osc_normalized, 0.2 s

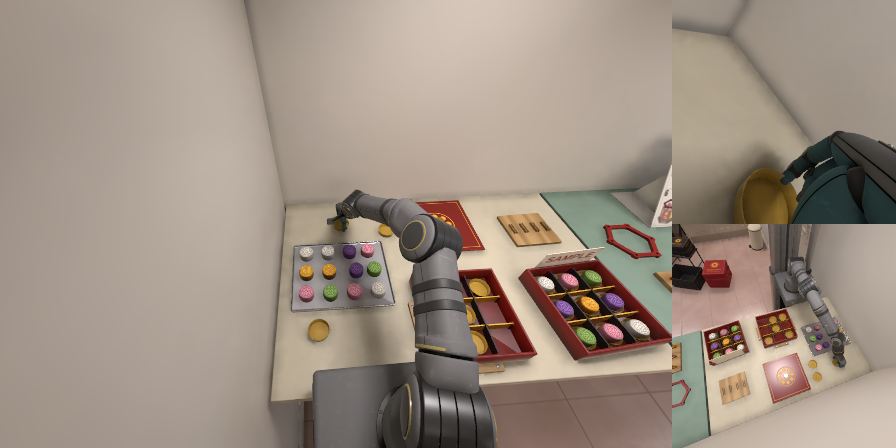R 676 80 17, 0 0 -100, 99 16 0, 34, tips 13 7 104, 12 70 105, 5 37 61. Base. Head -5 48. Camera 19 152 733, 67 -5 -74, -8 -100 0

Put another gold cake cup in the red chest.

[-0.013, -0.015, 0.090, 0.000, 0.000, 0.000, 0.53, -0.003, -0.013, 0.003, -0.001, 0.012, 0.004, 0.000, 0.000, -0.007, 0.000, 0.000, 0.000, 0.000, 0.000]
